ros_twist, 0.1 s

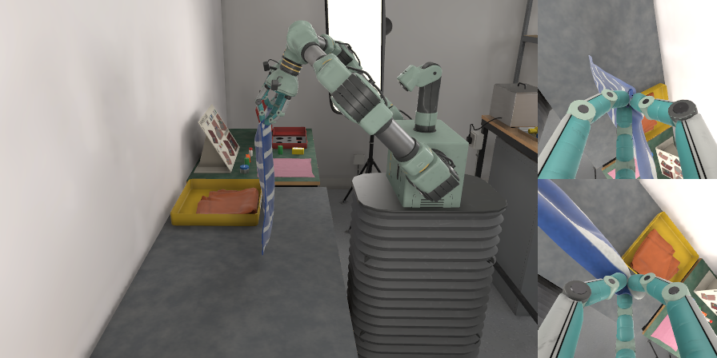R 510 -115 1215, 42 0 -91, 23 -97 11, 4, tips 0 -10 147, 6 6 146, -11 3 147. L 511 99 1214, 42 0 -91, 88 25 40, 4, tips 0 12 146, 10 0 147, -4 -6 145. Base. Camera 438 1414 1542, 5 -93 -37, -100 -5 -2

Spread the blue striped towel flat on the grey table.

right_twist: {linear: {x: 0.000, y: 0.000, z: 0.000}, angular: {x: 0.00, y: 0.00, z: 0.00}}
right_gripper: {position: 0.024}
right_thumb: {thumb_x: 0.000, thumb_y: 0.000, thumb_z: 0.000}
right_index: {index_x: 0.000, index_y: 0.000, index_z: 0.000}
right_middle: {middle_x: 0.000, middle_y: 0.000, middle_z: 0.000}
left_twist: {linear: {x: 0.000, y: 0.000, z: 0.000}, angular: {x: 0.00, y: 0.00, z: 0.00}}
left_gripper: {position: 0.022}
left_thumb: {thumb_x: 0.000, thumb_y: 0.000, thumb_z: 0.000}
left_index: {index_x: 0.000, index_y: 0.000, index_z: 0.000}
left_middle: {middle_x: 0.000, middle_y: 0.000, middle_z: 0.000}
cmd_vel: {linear: {x: 0.000, y: 0.000}, angular: {z: 0.00}}
